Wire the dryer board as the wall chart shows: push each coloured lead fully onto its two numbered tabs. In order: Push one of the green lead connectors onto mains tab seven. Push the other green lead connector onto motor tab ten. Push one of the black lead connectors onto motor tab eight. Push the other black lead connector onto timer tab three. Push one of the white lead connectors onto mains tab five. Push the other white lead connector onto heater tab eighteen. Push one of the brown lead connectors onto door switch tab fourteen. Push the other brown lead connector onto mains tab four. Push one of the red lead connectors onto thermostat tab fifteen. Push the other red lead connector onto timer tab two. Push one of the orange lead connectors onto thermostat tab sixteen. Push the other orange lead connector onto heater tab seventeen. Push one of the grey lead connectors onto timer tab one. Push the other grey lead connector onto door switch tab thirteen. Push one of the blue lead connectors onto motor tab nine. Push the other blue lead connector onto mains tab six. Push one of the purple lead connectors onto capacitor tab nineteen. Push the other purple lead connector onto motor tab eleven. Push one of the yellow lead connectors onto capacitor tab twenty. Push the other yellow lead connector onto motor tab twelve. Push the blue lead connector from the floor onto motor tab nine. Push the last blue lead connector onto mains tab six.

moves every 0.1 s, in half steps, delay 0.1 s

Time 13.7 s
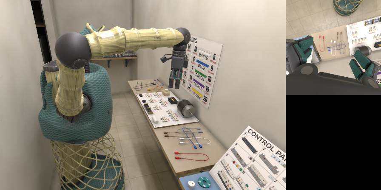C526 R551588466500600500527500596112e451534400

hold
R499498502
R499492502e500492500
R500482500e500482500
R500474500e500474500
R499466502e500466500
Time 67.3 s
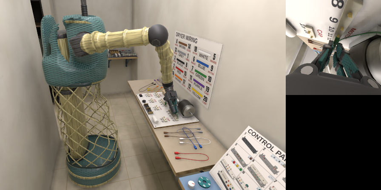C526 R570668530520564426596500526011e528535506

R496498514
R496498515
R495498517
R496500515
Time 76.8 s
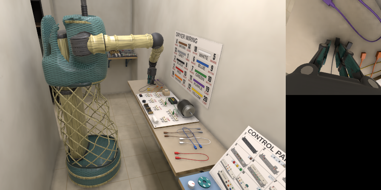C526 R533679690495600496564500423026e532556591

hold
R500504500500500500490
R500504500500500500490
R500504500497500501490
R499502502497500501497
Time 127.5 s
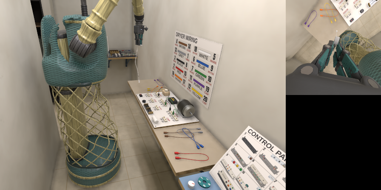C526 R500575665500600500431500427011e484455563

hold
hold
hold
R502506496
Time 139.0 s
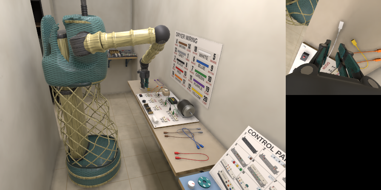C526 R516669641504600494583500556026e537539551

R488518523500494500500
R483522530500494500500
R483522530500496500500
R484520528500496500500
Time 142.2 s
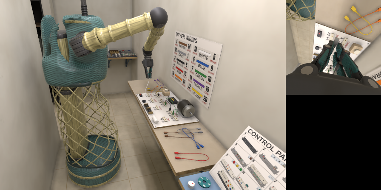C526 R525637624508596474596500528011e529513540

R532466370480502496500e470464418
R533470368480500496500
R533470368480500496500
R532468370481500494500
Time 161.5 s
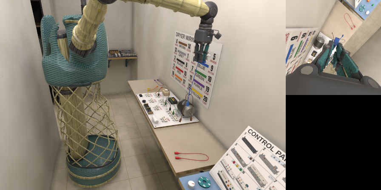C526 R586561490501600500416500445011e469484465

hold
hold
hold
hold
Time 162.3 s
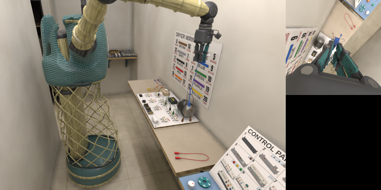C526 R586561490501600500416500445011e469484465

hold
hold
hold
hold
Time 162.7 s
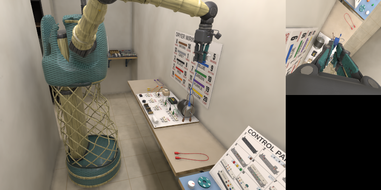C526 R586561490501600500416500445011e469484465

hold
hold
hold
hold
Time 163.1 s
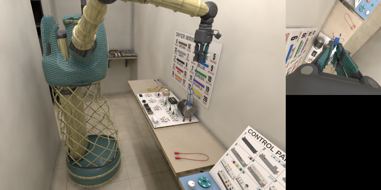C526 R586561490501600500416500445011e469484465

hold
hold
hold
hold
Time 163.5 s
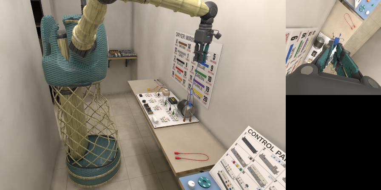C526 R586561490501600500416500445011e469484465

hold
hold
hold
hold
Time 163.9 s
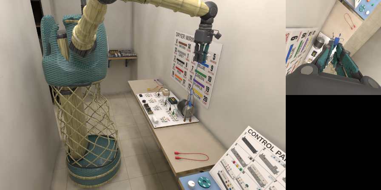C526 R586561490501600500416500445011e469484465

hold
hold
hold
hold
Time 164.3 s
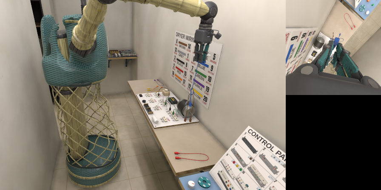C526 R586561490501600500416500445011e469484465

hold
hold
hold
hold
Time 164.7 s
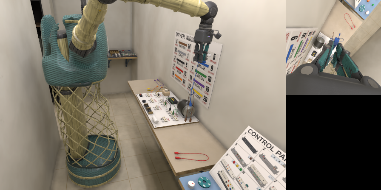C526 R586561490501600500416500445011e469484465

hold
hold
hold
hold
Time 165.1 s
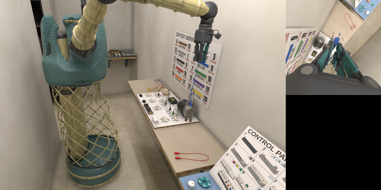C526 R586561490501600500416500445011e469484465

hold
hold
hold
hold
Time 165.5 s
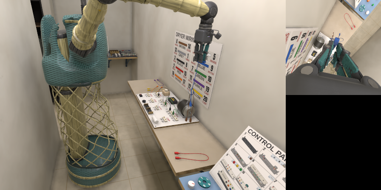C526 R586561490501600500416500445011e469484465

hold
hold
hold
hold
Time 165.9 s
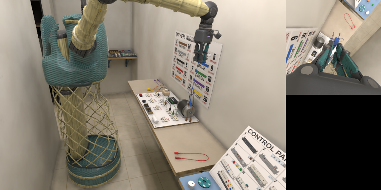C526 R586561490501600500416500445011e469484465

hold
hold
hold
hold
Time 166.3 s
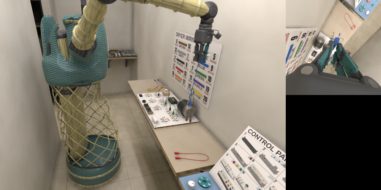C526 R586561490501600500416500445011e469484465

hold
R497498501500496500500
R496500500500492500500
R492500499500486500500
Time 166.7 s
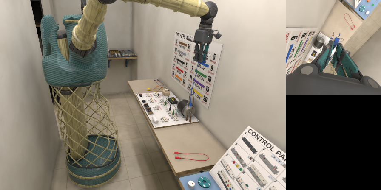C526 R586560490501600500417500444011e469484464

R488502497500480500500
R485502496500472500500
R480502496499464502500
R475504492499456502500
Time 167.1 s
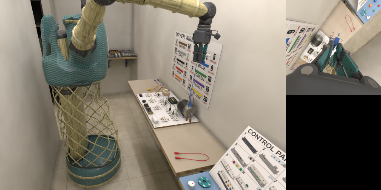C526 R583561489501600500426500433011e467486462

R472506490500450500500
R468506488500442500500
R464506487500434500500
R460506487499426502500
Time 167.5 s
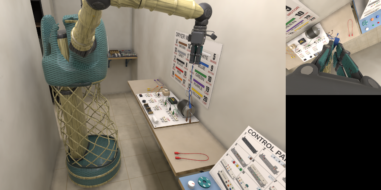C526 R577562487501600500456500410011e462490455

R456508486499422502500
R457508484502420501500
R455510483502418501500
R455508483499418502500
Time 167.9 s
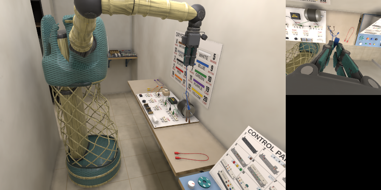C526 R568564483501600500513500401011e454499446

R457508484499420502500
R460508487499426502500
R464506489500432500500
R468504488500438500500
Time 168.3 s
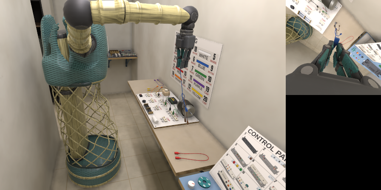C526 R559566479500600500566500425011e446508438

R472506490500446500500
R475506492499454502500
R479504493499460502500
R482502497499468502500
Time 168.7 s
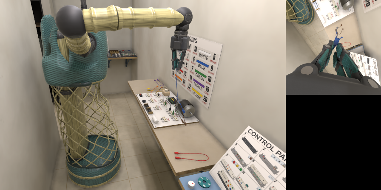C526 R553568477500600500591500459011e440516433

R486500498500476500500
R490500498500484500500
R494500499500490500500
hold
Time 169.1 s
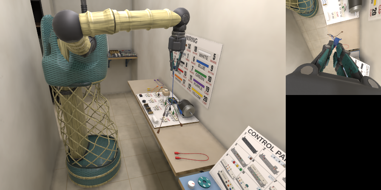C526 R550568475500600500597500477011e438519431

hold
hold
hold
hold
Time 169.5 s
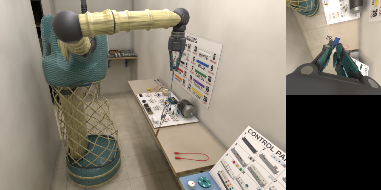C526 R549568475500600500598500479011e438519431

hold
hold
hold
hold
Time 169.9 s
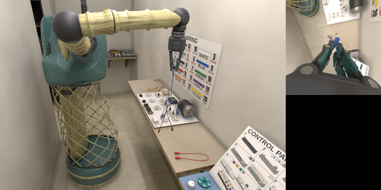C526 R549568475500600500598500479011e438519431

hold
hold
hold
hold
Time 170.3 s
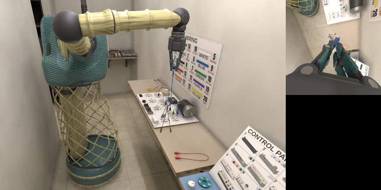C526 R549568475500600500598500479011e438519431

hold
hold
hold
hold
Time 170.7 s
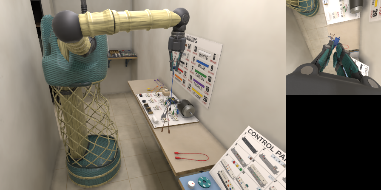C526 R549568475500600500598500479011e438519431

hold
hold
hold
hold
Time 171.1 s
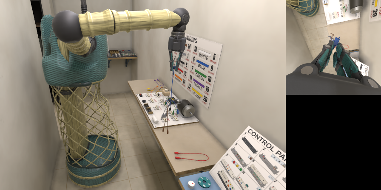C526 R549568475500600500598500479011e438519431

hold
hold
hold
hold
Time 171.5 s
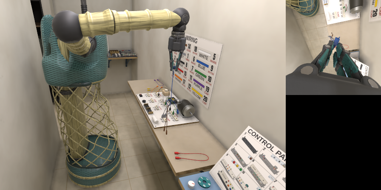C526 R549568475500600500598500479011e438519431

hold
hold
hold
hold
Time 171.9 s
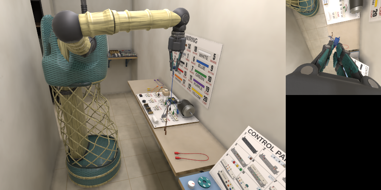C526 R549568475500600500598500479011e438519431

hold
hold
hold
hold
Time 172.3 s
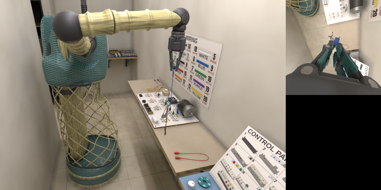C526 R549568475500600500598500479011e438519431

hold
hold
hold
R499500502
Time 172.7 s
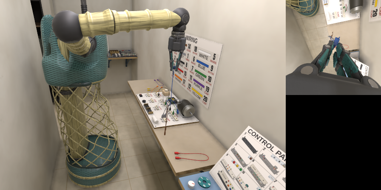C526 R549568475500600500598500479011e438519431

R501504503
R503512503
R507526503
R512538503
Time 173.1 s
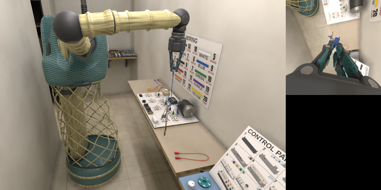C526 R550570476500600500598500479011e438520431

R518548503
R528556506
R541552507
R553544508
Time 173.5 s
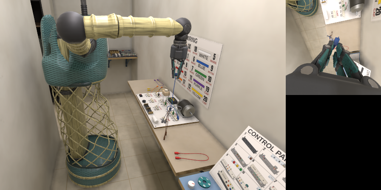C526 R554580476500600500598500479011e442520432

R559538510
R560538508
R558540507
R556542507
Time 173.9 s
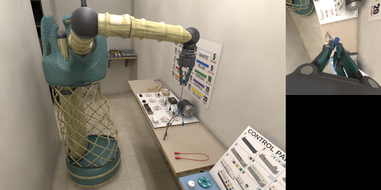C526 R566590477499600500598501479011e454516438

R554548506
R550552506
R543556506
R539558506
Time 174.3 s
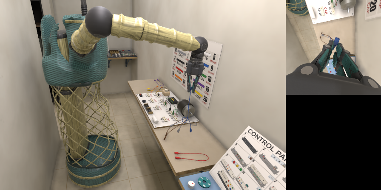C526 R578601478499600500598501479011e466515443

R533562503
R528566501
R523568497
R520566493
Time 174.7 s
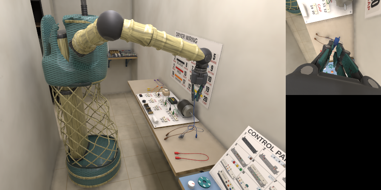C526 R585615479499600500598501479011e475519447

R520564485
R521562476
R524558469
R525552467
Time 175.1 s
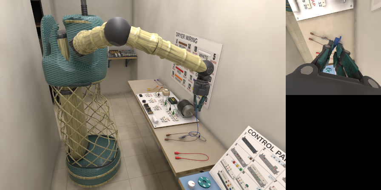C526 R590629475500600500598500479011e482525450

R522542470
R516532478
R510520487498500499500
R508512492
